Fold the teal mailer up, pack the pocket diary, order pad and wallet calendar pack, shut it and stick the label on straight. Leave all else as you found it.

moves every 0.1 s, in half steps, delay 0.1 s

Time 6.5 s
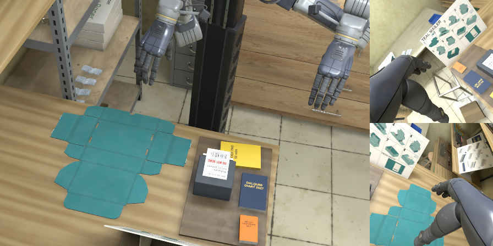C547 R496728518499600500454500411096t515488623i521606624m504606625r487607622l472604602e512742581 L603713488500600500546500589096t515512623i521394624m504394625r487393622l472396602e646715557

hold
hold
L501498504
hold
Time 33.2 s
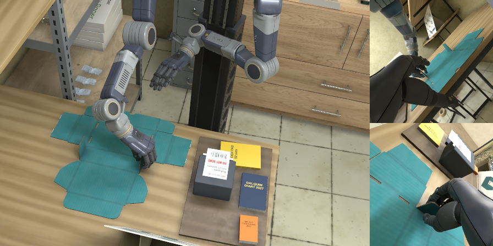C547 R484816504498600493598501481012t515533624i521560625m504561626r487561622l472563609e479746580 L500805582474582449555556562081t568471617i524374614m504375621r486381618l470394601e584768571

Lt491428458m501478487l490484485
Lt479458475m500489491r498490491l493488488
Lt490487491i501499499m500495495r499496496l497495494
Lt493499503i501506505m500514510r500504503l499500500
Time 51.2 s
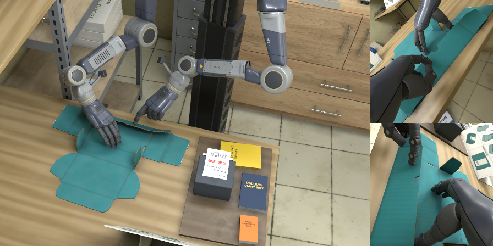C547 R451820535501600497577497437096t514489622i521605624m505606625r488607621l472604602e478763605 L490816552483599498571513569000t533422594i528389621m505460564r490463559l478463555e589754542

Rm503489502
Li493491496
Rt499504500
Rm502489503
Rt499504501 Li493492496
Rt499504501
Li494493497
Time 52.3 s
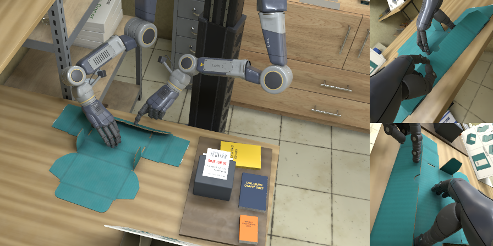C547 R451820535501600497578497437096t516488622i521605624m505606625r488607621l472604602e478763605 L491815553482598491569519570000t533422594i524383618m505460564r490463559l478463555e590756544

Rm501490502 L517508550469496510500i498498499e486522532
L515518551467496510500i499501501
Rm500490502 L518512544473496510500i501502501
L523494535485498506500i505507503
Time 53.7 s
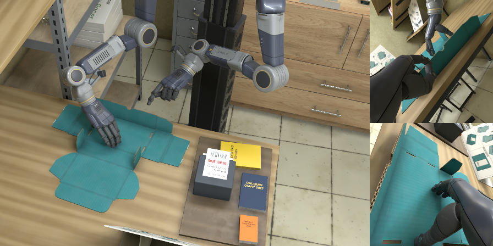C547 R451820535501600497578497438096t515488622i521605624m504606626r488607621l472604602e478763605 L500812567474590466564543564000t533422594i529390621m505460564r490463559l478463555e587760550

hold
hold
hold
hold
hold
hold
Rt499504501
Rm501492502
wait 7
Rt500504500
hold
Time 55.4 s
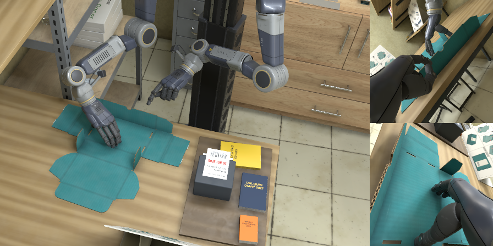C547 R451820535501600497578497438096t515488622i521605624m504606625r488607621l472604602e478763605 L500812568474590466564543564000t533422594i529390621m505460564r490463559l478463555e587760550

Rt500504501m501493503
Rt500505501
hold
hold
Rm500492502
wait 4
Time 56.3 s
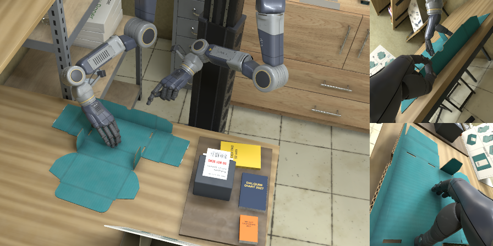C547 R451820535501600497578497438096t515489622i521605624m504607625r488607621l472604602e478763605 L500812568474590466564543564000t533422594i529390621m505460564r490463559l478463555e587760550

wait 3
L506504497502492502500
L515508492506482503500
L528516486511466505500e496508515
L540522483515452506500e497512525
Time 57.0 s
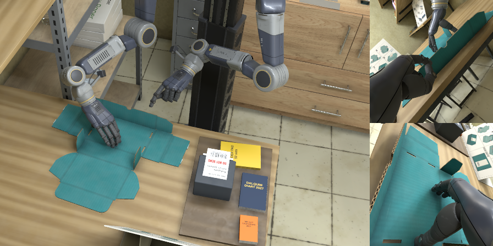C547 R451820535501600497578497438096t515489622i521605624m504607625r488607621l472604602e478763605 L504814566476591466553541574000t533422594i529390621m505460564r490463559l478463555e587761552

L546524480515446508500
Rm500492501 L544524482513446506500
L533520488508460503500
L519512491506474501500
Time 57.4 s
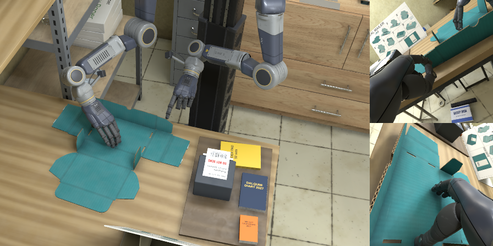C547 R451820535501600497578497438096t515489622i521605624m504607625r488607621l472604602e478763605 L513819563484593468520535592000t533422594i529390621m505460564r490463559l478463555e588764559

Rm501492502 L509504495
hold
Rm501492503 L498500498500500500500
hold
hold
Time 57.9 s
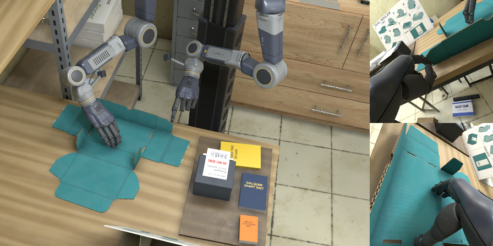C547 R451820535501600497578498438096t515489622i521605624m504607625r488607621l472604602e478763605 L514820562485594468515534593000t533422594i529390621m505460564r490463559l478463555e589765560

L497514490
L494528483
L491530475
L490522471500502502500
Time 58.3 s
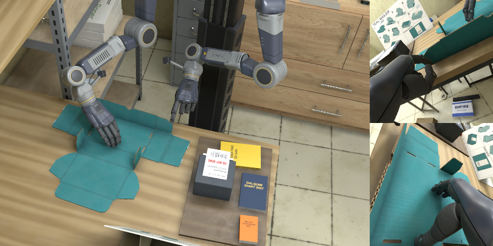C547 R451820535501600497578497438096t515489622i521605624m504607625r488607621l472604602e478763605 L514824559485594468515534593000t533422594i529390621m505460564r490463559l478463555e589765561

Rm500491503 L489510459503512506500
L486498451507520509500
L484492452507526509500
L478490458505530507500
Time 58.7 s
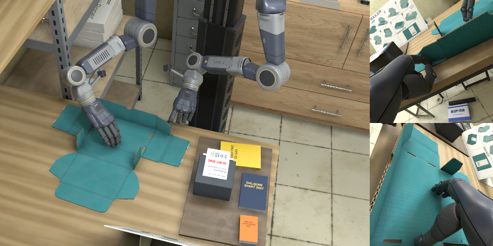C547 R451820535501600497578497438096t515489622i521605624m504607625r488607621l472604602e478763605 L510825550478594473523532592000t533422594i528392622m505460564r490463559l478463555e592759549

L476490467502536504500
Rm501491503 L476492473502540500500i501498499
L479496477500542498500i501497499
L479496481499544496500
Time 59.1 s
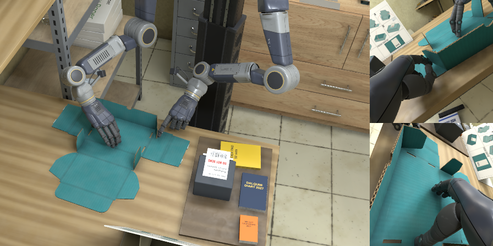C547 R451820535501600497578497438096t515489622i521605624m504607625r488607621l472604602e478763605 L505823544470594482547531583000t533422594i528391622m505460564r490463559l478463555e593749536

L484494484499544492500
L488494485499542490500
Rm500491502 L490496487499542490500i501499500
L490496487499542490500e493450465
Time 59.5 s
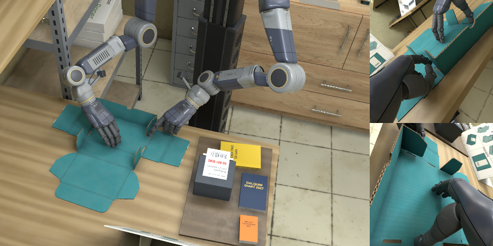C547 R451820535501600496578497438096t515489622i521605624m504606626r488607621l472604602e478763605 L502822540471595491573528562000t533422594i528389621m505460564r490463559l478463555e592737525

L490496487499542490500i501500500e500458472
L489496489501544490500i501499499
L487496492501544492500
L485498492501544492500i501500500
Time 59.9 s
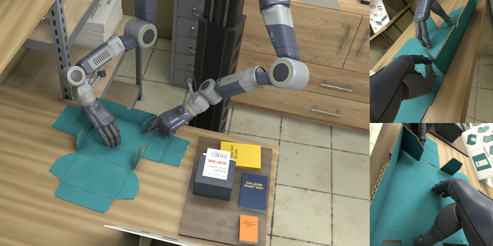C547 R451820535501600497578497438096t515488622i521605624m504606625r488607621l472604602e478764605 L501821538477597499591522534000t533422594i529389621m505460564r490463559l478463555e590727519

Rm500492502 L485498492501544490500i501501500
L487496492499542490500
L485498494499542490500
L485498496501542490500i500501500
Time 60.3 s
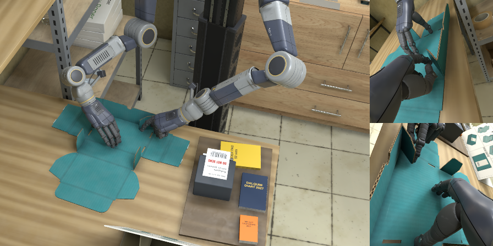C547 R451820535501600497578497438096t515488622i521605624m504606625r488607621l472604602e478764605 L498821536485599505599515502000t533422594i529390621m505460564r490463559l478463555e584721516

L488498498501538492500e488504502
L490500499501530494500i500501501e493512505
L496500501501516496500i500501501e496506502
L498500500
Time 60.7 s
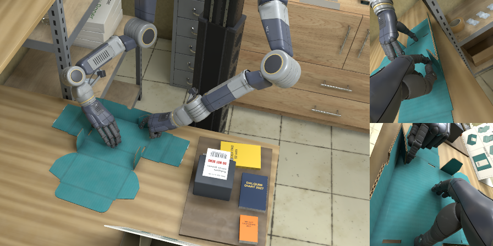C547 R451820535501600497578497438096t515488622i521605624m504606625r488607621l472604602e478763605 L496821536493599508597509477000t533422594i529390621m505460564r490463559l478463555e582722516

hold
hold
Li500499500
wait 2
Li501499499
Li501498499
Li501499499
hold
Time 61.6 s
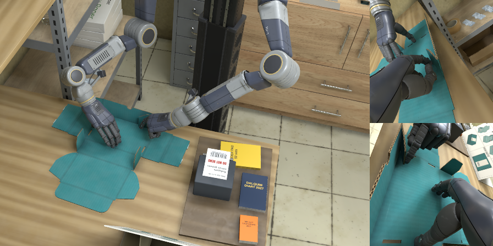C547 R451820535501600497578497438096t515488622i521605624m504606625r488607621l472604602e478763605 L496821536493599508597509476000t533422594i529390621m505460564r490463559l478463555e582722516

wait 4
Rt499505501
hold
hold
hold
L502500498502498500500i500501500
L507498489508490499500
L512496484512484500500i500501501
Rm500493503 L518496484508480503500i500501501
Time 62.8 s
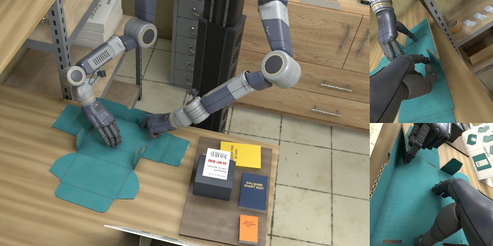C547 R451820535501600497578497438096t515488622i521605624m504606625r488607621l472604602e478763605 L497820534493599512598510482000t533422594i529391621m505460564r490463559l478463555e585723517

L522498485501476506500
L529500488491472509500i500499500
L539500491489472507500i500499500
L549498490494476503500
